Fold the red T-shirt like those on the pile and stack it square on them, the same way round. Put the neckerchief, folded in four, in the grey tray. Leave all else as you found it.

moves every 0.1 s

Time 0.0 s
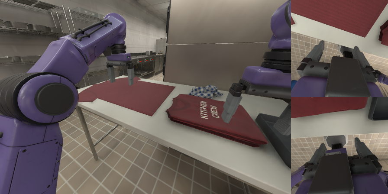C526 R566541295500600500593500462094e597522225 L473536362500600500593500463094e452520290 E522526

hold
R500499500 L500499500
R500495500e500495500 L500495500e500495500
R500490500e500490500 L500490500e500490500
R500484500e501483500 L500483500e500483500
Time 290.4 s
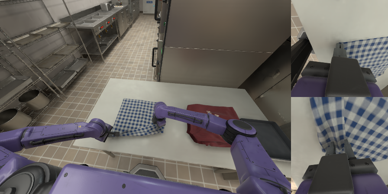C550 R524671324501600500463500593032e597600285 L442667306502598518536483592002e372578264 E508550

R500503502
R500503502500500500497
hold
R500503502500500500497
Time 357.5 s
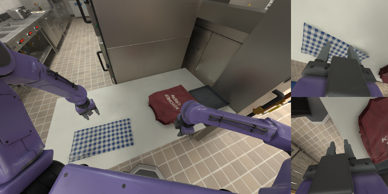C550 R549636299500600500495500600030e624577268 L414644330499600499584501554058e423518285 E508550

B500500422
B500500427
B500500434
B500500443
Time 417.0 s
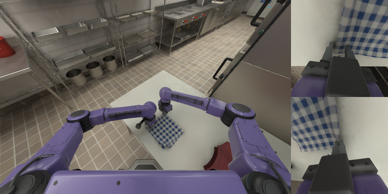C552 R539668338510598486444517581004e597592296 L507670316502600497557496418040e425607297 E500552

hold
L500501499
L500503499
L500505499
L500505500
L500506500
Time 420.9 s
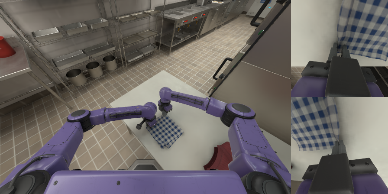C552 R539668338510598486444517581004e598592296 L508670315503600496557495418018e426607298 E500552

L502504497499500499500
hold
L501503497
hold
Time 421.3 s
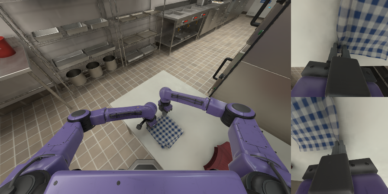C552 R539668338510598486444517581004e598592296 L509670314504600495557494418018e426607298 E500552

L501504497499500500497
L501504497499500500496
L502504497
L502503497
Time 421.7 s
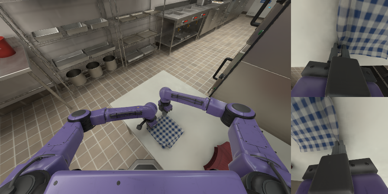C552 R539668338510598486444517581004e598592296 L509670314504600495557493418015e426607298 E500552

hold
L501504497
hold
hold
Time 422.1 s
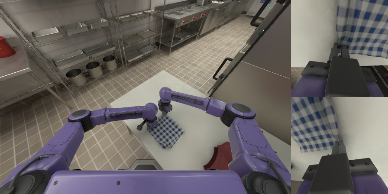C552 R539668338510598486444517581004e598592296 L510670313504600494557493418015e426607298 E500552

hold
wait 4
L500503499500500500495
L500504499
L500504499500500500495
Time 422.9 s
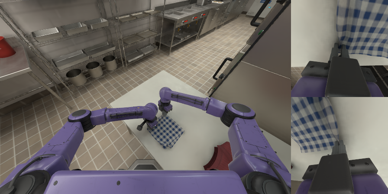C552 R539668338510598486444517581004e598592296 L510670313504600494557493418013e426607298 E500552

hold
L500504500500500500497
hold
L500504500500500500497
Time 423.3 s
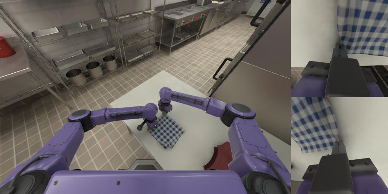C552 R539668338510598486444517581004e598592296 L510670313504600494557493418005e426607298 E500552

hold
hold
hold
hold
L500504499500500500504
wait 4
R501499499 L501502498
R502498498 L502500497
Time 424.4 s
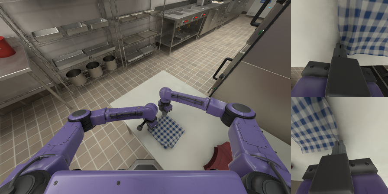C552 R539668338510598486444517581004e598592296 L510670313504600494557493418002e426607298 E500552

R504496496501501501500 L503496495499500499500
R504494495502501501500 L504493493498500499500
R504493495 L504491493498500499500
R504494495502500501500 L504491493498500499500
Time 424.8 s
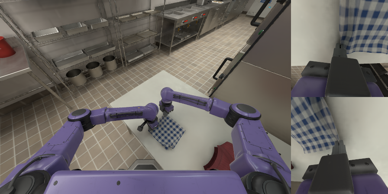C552 R540666336509599488444515582003e600591295 L511668310505600493557491418002e426606298 E500552

R504496496 L503492494
R503497497 L503494496
hold
hold
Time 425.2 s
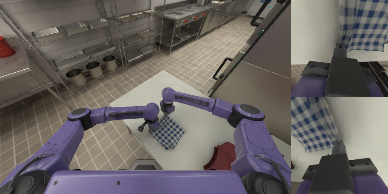C552 R541665335508599488444514582003e602590294 L512666309506600492557490419002e427605299 E500552

hold
R499500501 L498500502
R498501502 L496500505499500499500
R497502504 L493501509e494503497
R496504505499500500500 L491502511
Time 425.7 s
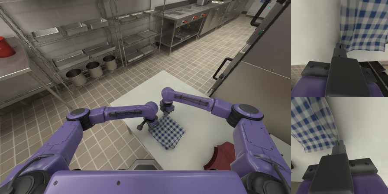C552 R540666336508599488444514582003e602590294 L511666311507599491557489419002e426605299 E500552

R496505505 L491504512499500499500
R496505505 L492504511
R497505504 L493506510
R497505504500499500500 L494507508
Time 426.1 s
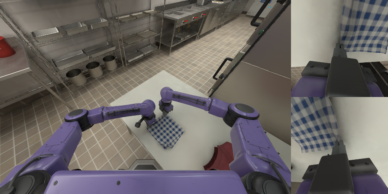C552 R539667337508599487444515581003e599591295 L508668315507599490557488419002e424606298 E500552

R497504503 L495507506
R498503502e496505501 L497506504
R499502501 L498504503
hold
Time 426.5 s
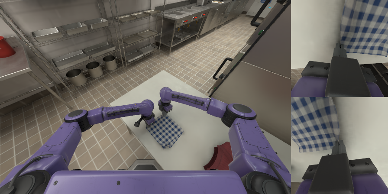C552 R538668338508599487443515581004e598592296 L507670316507599490557488419002e423606297 E500552

hold
hold
hold
L502499497500501501527
L504498495501501501500
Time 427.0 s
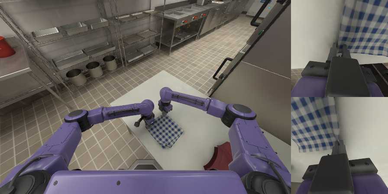C552 R539668338508599487443515581004e598592296 L507670316507599490557488418029e423606297 E500552

L505498493502501502500
L505498493502500502500e505501500
hold
hold
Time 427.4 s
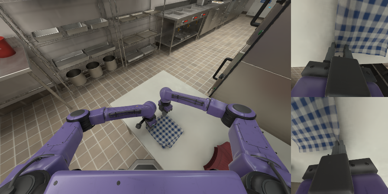C552 R538669338508599487443515581004e598592296 L509669314505600492557491418029e425607298 E500552

L501500499501500500500
hold
hold
hold
hold
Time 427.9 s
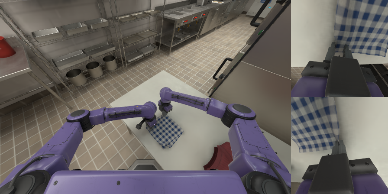C552 R538669338508599487443515581004e598592296 L509669314505600493557491418029e425607298 E500552

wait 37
L500500500502500501500
L500501500503500503500
L500501500505500504500
L500501500505499504500
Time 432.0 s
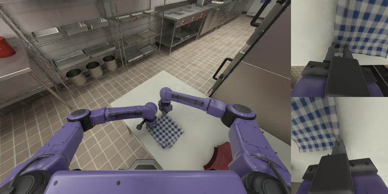C552 R539669338508599487443515581004e598592296 L509670314503600495557494418029e426606298 E500552

hold
L500500500502500501500
hold
L500500500
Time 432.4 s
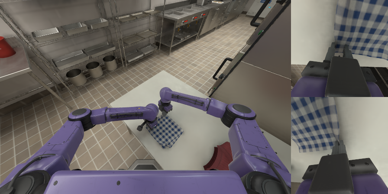C552 R538669338508599487443515581004e598592296 L509670314500600499557499418029e427606299 E500552

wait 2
L500501500
L500502500
L500504500
L500505500
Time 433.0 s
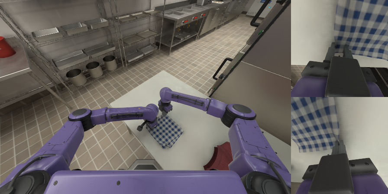C552 R538669338508599487443515581004e598592296 L509670314500600499557499418029e427606298 E500552

L500505500
L500506500
L500505500
hold
L500504500
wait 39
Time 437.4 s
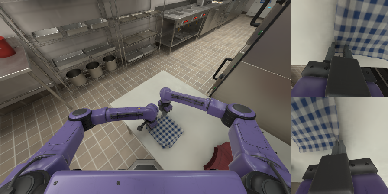C552 R539669338508599487443515581004e598592296 L509670314501600499557499418029e427606299 E500552

L500504500500500500497
L500504499
L500504499500500500497
L501504498
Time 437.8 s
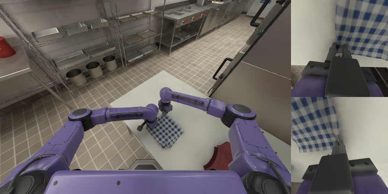C552 R538669338508599487443515581004e598592296 L509670314501600499557499418024e427606299 E500552

L501504498501500500497
hold
L501504498500500501497
L501504498
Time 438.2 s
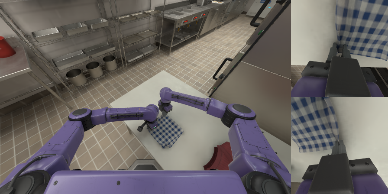C552 R539669338508599487443515581004e598592296 L510670313501600499557499418021e427606299 E500552

L502504498500500500497
L501504497
L501504497500500500497
L501504497
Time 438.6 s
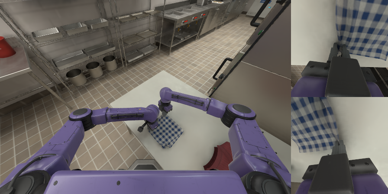C552 R538669338508599487443515581004e598592296 L510670313501600499557499418017e428606299 E500552

L501504498500500500497
hold
L500505499500500500497
hold
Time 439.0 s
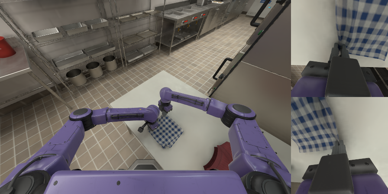C552 R538669338508599487443515581004e598592296 L511670312501600499557499418013e428606299 E500552

L500504499500500501497
hold
L499504500500500500497
L499504500
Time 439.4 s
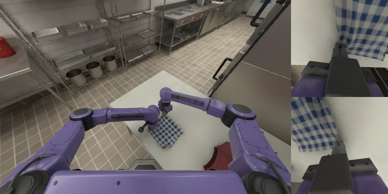C552 R538669338508599487443515581004e598592296 L511670312500600499557499418006e428605299 E500552

hold
hold
L499504500500500501497
hold
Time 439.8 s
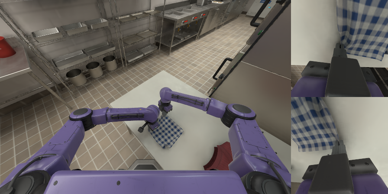C552 R538669338508599487443515581004e598592296 L511670312501600499557499418002e428606299 E500552

hold
hold
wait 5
R501496500 L500501499499500500500
R501492500501500500500 L500498498
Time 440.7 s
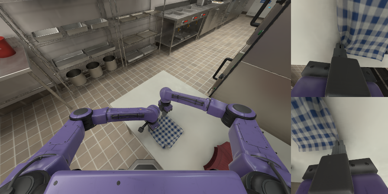C552 R538668338508599487443515581004e598592296 L511670312500600499557499418002e428605299 E500552

R502486499 L500493498498500499500
R502482499502501500500 L501488497498500499500
R503479498502501501500e509492497 L501484497497500498500
R502478498502500501500e509492497 L501484496
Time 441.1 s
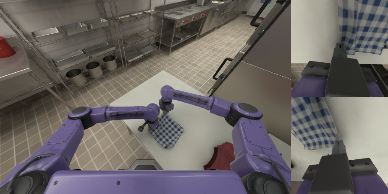C552 R539662337507599489444513582003e601589295 L511666311502600497557496418002e427603300 E500552

R503479498502500501500e508493497 L501485497497500499500
R502481499 L501486498497500499500
R502485499 L501489498
R502488499501500500500 L500492498
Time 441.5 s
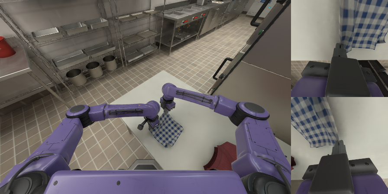C552 R539656336507599491443512582003e603587294 L511661311504600495557493418002e427601301 E500552

hold
hold
L500501499499500500500
L499501499e500504498
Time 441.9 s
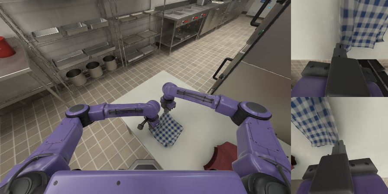C552 R540655336507599491443511582003e604586294 L512660311504600494557493418002e427600301 E500552

hold
hold
hold
R501496498502502499500 L499501501501502499500
